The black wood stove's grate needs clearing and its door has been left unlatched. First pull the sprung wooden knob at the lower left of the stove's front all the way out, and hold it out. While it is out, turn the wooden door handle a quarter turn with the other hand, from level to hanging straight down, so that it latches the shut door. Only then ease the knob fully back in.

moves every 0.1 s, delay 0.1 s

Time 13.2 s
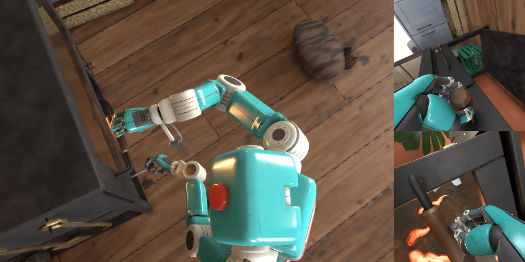C574 R457682296431572489434432470003t509529578i514541582m503542582r492543580l482544572e522707330 L464769290423554466544506410020t509482581i516452583m498452584r491458581l482460572e506732236

R499511500488500494500t501487504l500501500
R499513501485500493500t501490503
R500514500483500492500t501490502
R501515499482500491500
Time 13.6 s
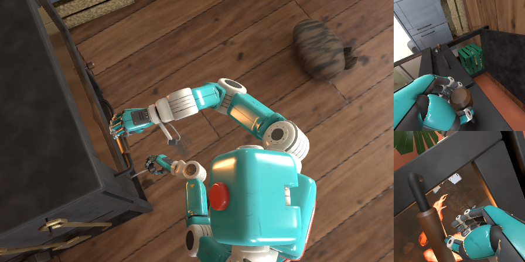C574 R456687296438574473427434484015t509519582i514543582m503543582r492544580l482545572e523711329 L464769290423554466544506410020t509482581i516452583m498451584r491458581l482460572e506732236

R501515497482500491500
R502515496482500492500t502497500
R503514496482500492500t502500500
R503513495482500491500t501503500
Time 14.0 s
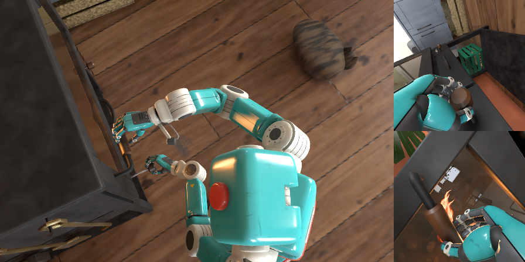C574 R457694294449571451418443503022t511513582i514545583m503545583r492544580l482545572e525716326 L464769290423554466544506410020t509482581i516452583m498451584r491458581l482460572e506732236

R504513494482500491500t500505500
R505513493483500492500m500498500
R505512492483500492500t499505499i499497500
R505512492482500491500t499506499
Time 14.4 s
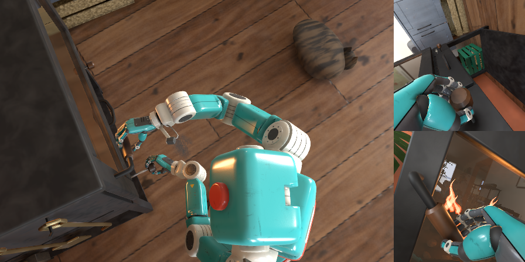C574 R458699291456563436413454514021t510515583i514545583m503545583r492544580l482545572e528721323 L464769290423554466544506410020t509482581i516452583m498451584r491458581l482460572e506732236

R505511491482500491500m500497500
R506510490482500491500t500507499i500496499
R506510489482500491500m500496499
R506509488482500492500t500508499r500499500
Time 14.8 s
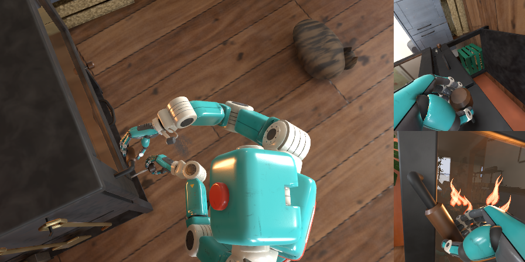C574 R460703287463549421408471525020t510515583i514545583m503545583r492544580l482545572e530726318 L464769290423554466544506410020t509482581i516452583m498451584r491458581l482460572e506732236

R507508488483500492500i500495499
R507507488483500491500t499509498m500495499
R507505487482500491500t499510498
R506504487484500492500
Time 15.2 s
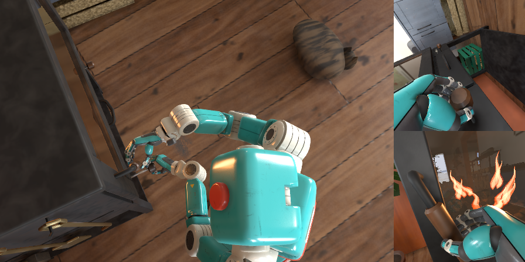C574 R463705281468531410405490530020t510515583i514545583m503545583r492544581l482545572e533730313 L464769290423554466544506410020t509482581i516452583m498451584r491458581l482460572e506732236

R506503489486500493500t499511497i500494498m500494498
R505502491489500495500r500498499
R504501493493500497500t500512497
R503500496497500498500t500513497i499494499
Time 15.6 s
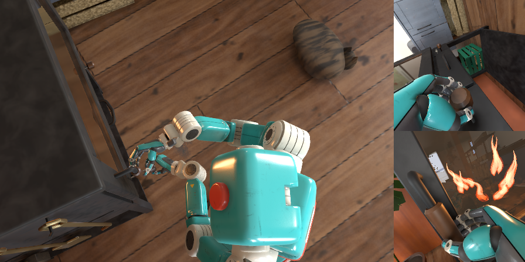C574 R465706278470517406405503531020t510515583i514545583m502545583r492544580l482545572e535733309 L464769290423554466544506410020t509482581i516452583m498451584r491458581l482460572e506732236

R502500498m500494498
R501500498500499500500t500514496m501493497
Ri500493498
Rt500515496i500492498
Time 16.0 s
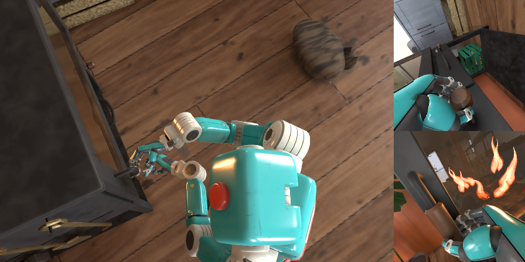C574 R465706278471517406405503530019t510516582i514545583m503545583r492544580l482545572e535733309 L464769290423554466544506410020t509482581i516452583m498451584r491458581l482460572e506732236

R501500499t499509497i500499499m500499498r500504500l500506500
R502499502t499508497r500505500 L505496504
R503498505t499507498i499501499m499501499r500506500l500505500 L503496503
R505497512t499503498i499503499m499503499r500506500l500505500 L499496501
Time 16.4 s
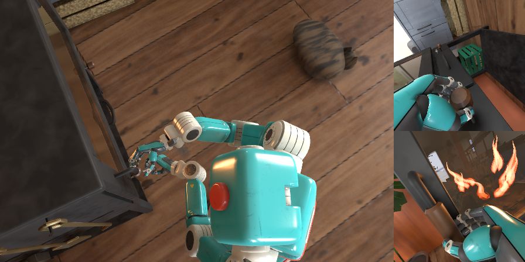C574 R465706279471517406405503530018t509518581i513546582m503546582r492550580l482551572e535733309 L463769290423555466544506410020t509482581i516452583m498452583r491459581l482460572e505732235

R508496519t500501499i500504499m500505499 L494497498
R512495525t501491501i500508500m500508501r500505500l500504500 L491497497e491496498
R514495529t501489502i501506501r500503500 L490497496
R516494531t501487502i500508501m500507502r500505500l500504500 L489497496
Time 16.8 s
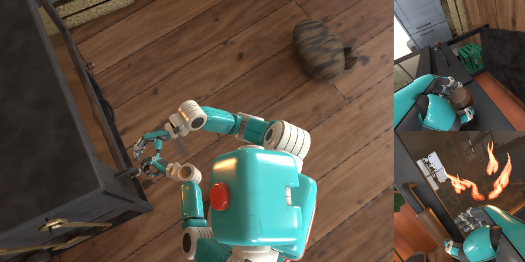C574 R469704288471517406405503530031t509513582i514553582m503553582r492555580l482556572e540731316 L459769288423554466543506410020t509482581i516452583m498452583r491459581l482460572e502731234

R518494531i500504501m500504501r500503500 L490497496m505517493
R519495530t500491500i500506500m500506500r500506500l500504499 L491497497
R519496528m500505500l500504499 L492497497
R518496524t500494500i500506500m500506500r500506500l500505498e512497507 L493497498
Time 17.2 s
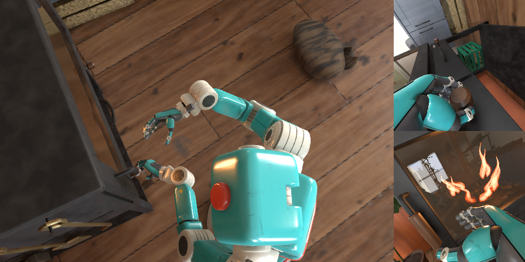C574 R478702303471517406405503530050t510501582i514561583m502561583r492561580l481562571e547729322 L453769285423554466543506410020t510482581i516452583m501452584r492459580l482460572e500730232

R515496519t500496500i500504500 L495497499t505465478i497525490m502513495
R510498513r500502500l500502499 L497497500t501486495i498509498m501505498r500501500
R506499507 L499497500t500501500i500499500m500499500r500499500l500499500
R504499503 Lt500502500i501497500m500497500r500496500l500496500
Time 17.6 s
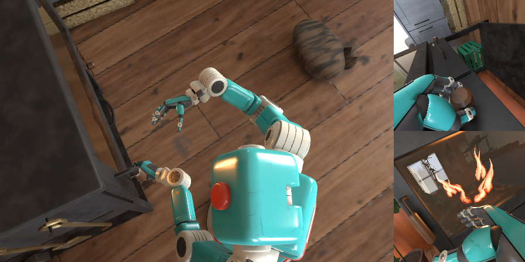C574 R482702308471517406405503530057t510498582i514564583m502564583r492564580l482563570e550728324 L452768285423555467543506410025t510485581i516451583m501451584r492459581l482459572e499729232

R502499500 Lt500503500i501495500m500495500r500494500l500494500
Lt500516500i500484499m500484498r500481500l500480499
Lt500519500i498486500m501486499r500482500l499480498
L500499499t500514500i498491499m501491499r500486500l500486497
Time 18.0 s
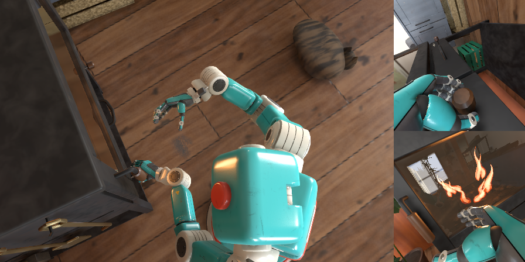C574 R482702308471517406405503530057t510498582i514564583m502564583r492564580l482564570e551728324 L452768285423555467543506410056t510501582i515436583m501436583r492441581l481438571e499729232

Lt500504500i498498500m501498500r500493499l500495498
Li499500500
L500499499l500498499
Lt500499500
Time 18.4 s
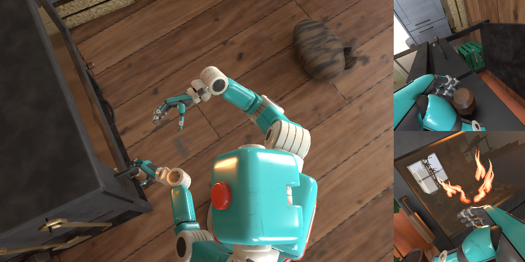C574 R482702308471517406405503530057t510498582i514564583m502564583r492564580l482564570e551728324 L452768285423555467543506410057t510503582i514436583m502436583r492436580l482437571e499729232

hold
hold
L504496501
L509493503
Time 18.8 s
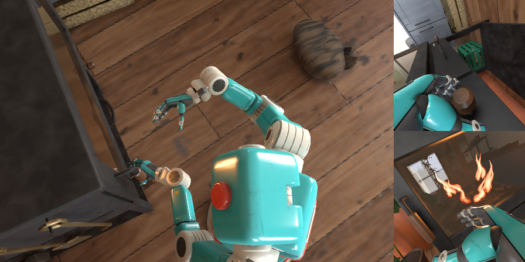C574 R482702308471517406405503530057t510498582i514564583m502564583r492564580l482564570e551728324 L452768285423555467543506410057t510502582i514436583m502436583r492436580l482437571e499729232

L518487507
L525482510
L530478512
L532477513
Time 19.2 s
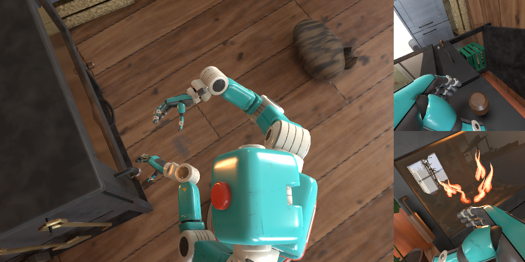C574 R482702308471517406405503530057t510498582i514564583m502564583r492564580l482564570e551728324 L464760290423555467543506410057t510502582i514436583m502436583r492436580l482437571e502731232

L532478513
L529479512e504498512
L521484508e498496510
L513490504e497496507
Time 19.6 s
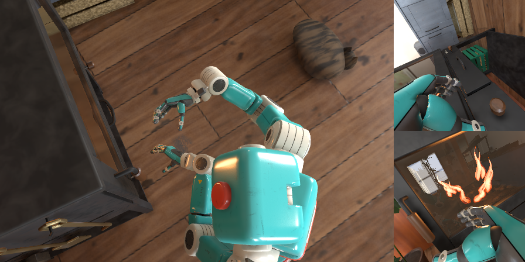C574 R482702308471517406405503530057t510498582i514564583m502564583r492564580l482564570e551728324 L474752294423554467543506410057t510502582i514436583m502436583r492436580l482437571e504731236

L506495502
hold
hold
hold
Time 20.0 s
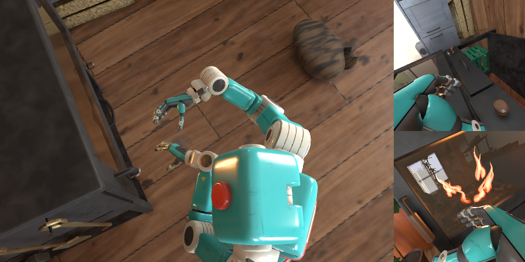C574 R482702308471517406405503530057t510498582i514564583m502564583r492564580l482564570e551728324 L475752295423555467543506410057t510502582i514436583m502436583r492436580l482437571e504730237

hold
hold
hold
hold
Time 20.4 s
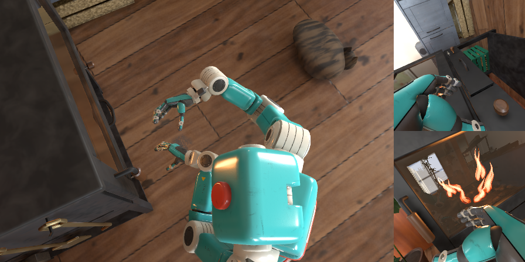C574 R482702308471517406405503530057t510498582i514564583m502564583r492564580l482564570e551728324 L475752295423555467543506410057t510502582i514436583m502436583r492436580l482437571e504730237

hold
hold
hold
hold
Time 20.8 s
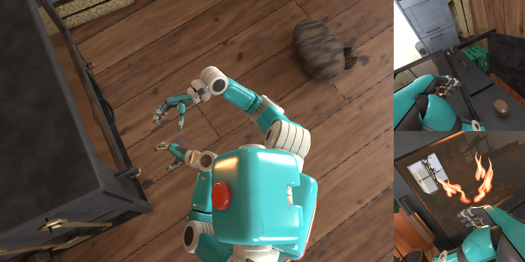C574 R482702308471517406405503530057t510498582i514564583m502564583r492564580l482564570e551728324 L475752295423555467543506410057t510502582i514436583m502436583r492436580l482437571e504730237

hold
hold
hold
hold
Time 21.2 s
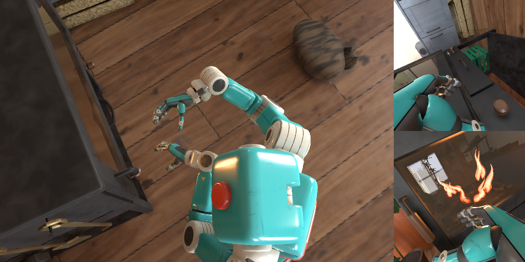C574 R482702308471517406405503530057t510498582i514564583m502564583r492564580l482564570e551728324 L475752295423555467543506410057t510502582i514436583m502436583r492436580l482437571e504730237

done
